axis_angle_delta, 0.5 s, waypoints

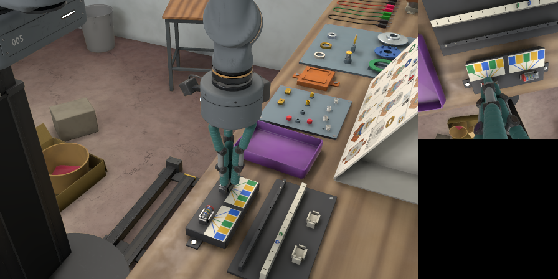R 522 50 847, 0 0 -100, 52 -85 0, 8. Camera 760 -522 1391, -35 72 -60, 90 43 -1

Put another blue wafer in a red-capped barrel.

position: 0.3 0.0 0.5; rotation: -0.58 0.76 0.30 0.1; gripper: 0.9
